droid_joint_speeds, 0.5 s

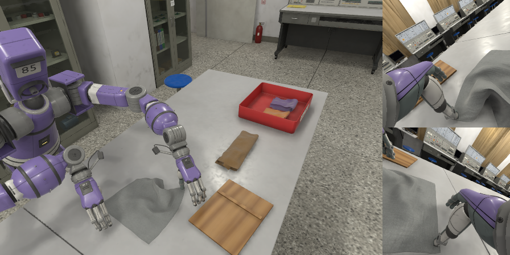R joints 121 38 -90 119 40 -100 109, 560 -119 822, 18 1 -98, 86 -50 15, 88, tips 15 -4 125, 21 99 125, 4 99 125, -12 99 122. L joints 126 24 -98 51 100 -36 -1, 769 93 824, 13 -16 -98, -88 44 -19, 88, tips 15 4 124, 21 -99 125, 4 -98 125, -13 -99 122. Torso joints 261. Base. Camera 1104 -385 1543, -44 68 -59, 85 52 -4

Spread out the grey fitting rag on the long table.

[-0.01, 0.16, 0.00, 0.18, 0.00, 0.06, -0.10, 0.07, 0.000, 0.000, 0.000, 0.000, 0.000, 0.000, 0.000, 0.000, 0.000, 0.000, 0.000, 0.000, 0.03, 0.04, -0.05, 0.07, -0.08, 0.02, 0.13, 0.07, 0.002, 0.002, 0.001, 0.000, 0.000, 0.000, 0.000, 0.000, 0.000, 0.000, 0.000, 0.000, 0.000, 0.000, 0.000, 0.000]
